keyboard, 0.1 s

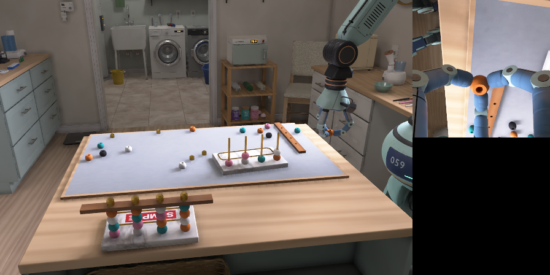R 374 419 1023, -1 100 0, -96 -1 28, 19, tips 0 -20 132, 14 8 132, -14 8 132. Base. Camera 516, 0 38 92, 100 1 0

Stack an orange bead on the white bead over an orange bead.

> a19 r13 s2 x15
